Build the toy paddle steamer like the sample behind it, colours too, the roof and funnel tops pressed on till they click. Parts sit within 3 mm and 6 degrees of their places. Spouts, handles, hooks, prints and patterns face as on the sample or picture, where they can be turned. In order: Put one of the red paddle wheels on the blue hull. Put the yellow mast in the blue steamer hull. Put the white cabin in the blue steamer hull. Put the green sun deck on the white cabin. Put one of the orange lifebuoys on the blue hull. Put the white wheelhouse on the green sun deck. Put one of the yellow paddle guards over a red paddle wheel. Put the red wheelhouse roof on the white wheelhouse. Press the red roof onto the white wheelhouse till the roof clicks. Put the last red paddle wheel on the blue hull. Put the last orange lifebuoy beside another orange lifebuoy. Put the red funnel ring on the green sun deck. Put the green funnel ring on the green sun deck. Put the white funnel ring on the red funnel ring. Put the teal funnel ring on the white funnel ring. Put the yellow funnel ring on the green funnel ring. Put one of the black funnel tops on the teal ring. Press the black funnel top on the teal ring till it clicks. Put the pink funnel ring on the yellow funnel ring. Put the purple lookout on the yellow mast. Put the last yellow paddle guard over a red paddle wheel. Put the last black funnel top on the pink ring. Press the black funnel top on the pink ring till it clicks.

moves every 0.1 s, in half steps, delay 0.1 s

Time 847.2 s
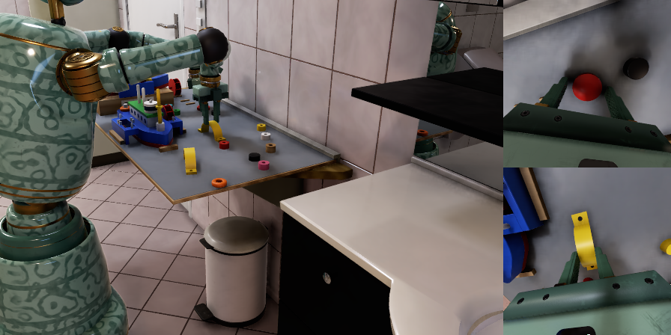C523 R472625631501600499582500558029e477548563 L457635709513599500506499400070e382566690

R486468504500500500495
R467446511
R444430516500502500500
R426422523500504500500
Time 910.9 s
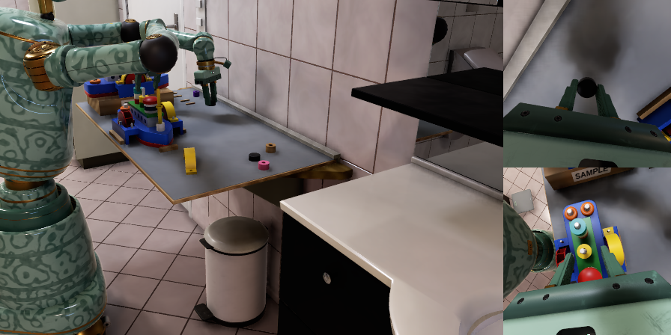C523 R423594634476589539585500552050e445549541 L462618685512599493448500415033e387557715

R598520448487498492500 L417446441498520502500
R597526446487500492500 L415446440498522502500
R595528444489500492500 L413446440498522502500
R595530442489500492500e490496475 L410448438500520502500
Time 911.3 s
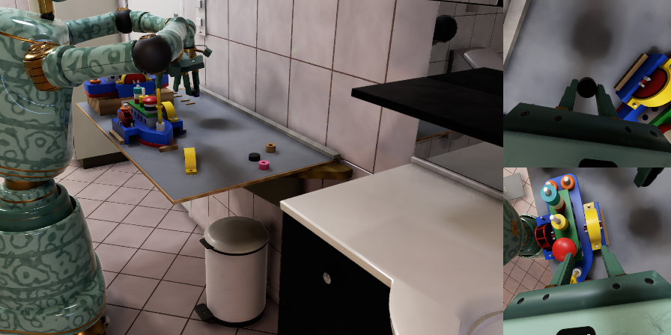C523 R441598624479593532585501553050e443550534 L447608675511599491437500422033e380549722

R594530440487500492500 L412450438500520502500
R592530438487500492500 L412452438498522502500
R592532436489500492500 L410454438498522502500
R592532434488500490500 L410456438498522502500
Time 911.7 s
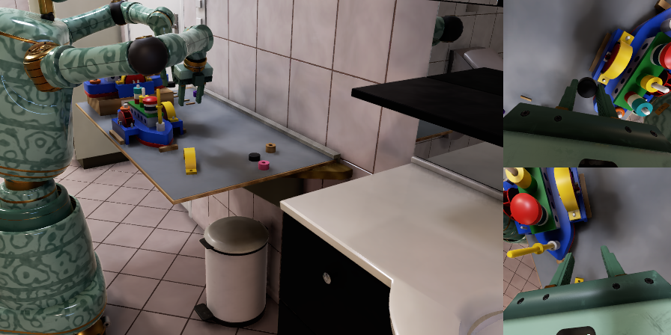C523 R460604612484596524585501553050e442550531 L428598662509599490426500433033e377543724

R589532433486500490500 L415464442500520502500
R587532431487500492500 L424472446500518502500
R587532429487500492500 L441482458498514502500
R586532427487500492500 L457492470498510502500
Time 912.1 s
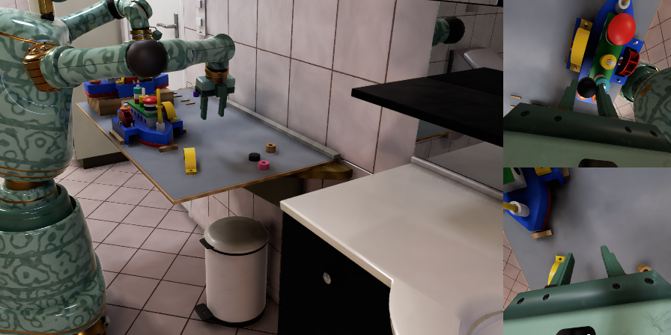C523 R479611597489598516585501553050e442551531 L412591651508599489418500443033e377538722

R585532427487500492500 L478498485
R582532426489498492500
R582532424488498490500 L498498498500502500500
R580532422486500490500
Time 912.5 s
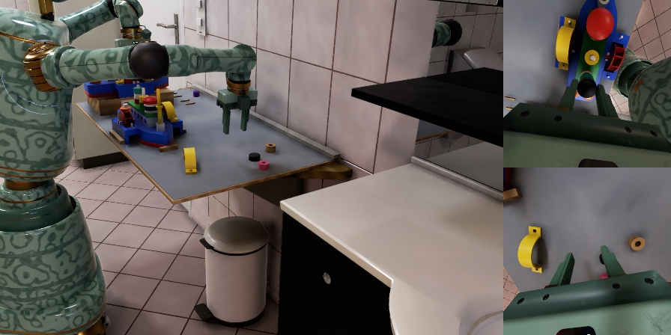C523 R496617582494599508584501554050e444554533 L408590648507599488416499446033e377538721

R572528427489500492500
R563526434489500494500
R549520448491500493500
R533514465493500495500
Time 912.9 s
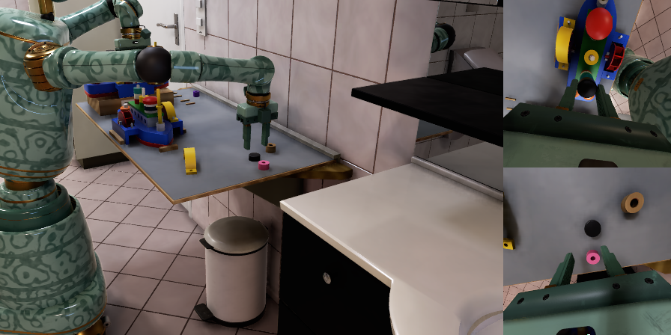C523 R511623567498600501584501554050e446557539 L408590648507599488416500446033e377538721

R516506482
hold
hold
hold
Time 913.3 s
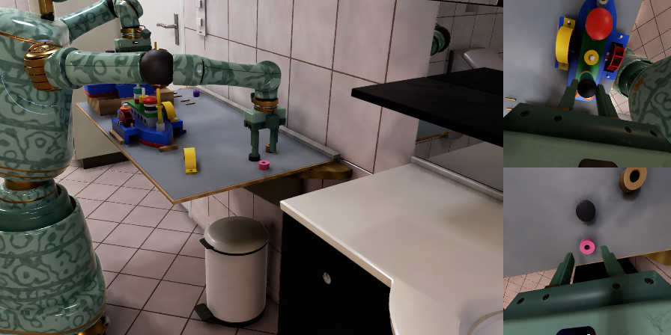C523 R514624564500600499584501554050e446558540 L408590648507599488416500446033e377538721

L500510500
L500520500
L498522500
L498518498
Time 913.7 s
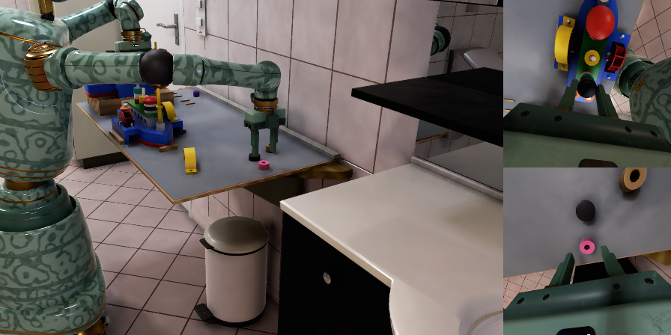C523 R514624564500600499584501554050e446558540 L408594648507599488416499446033e378540722

L498518498
L498516500
L498510500
hold
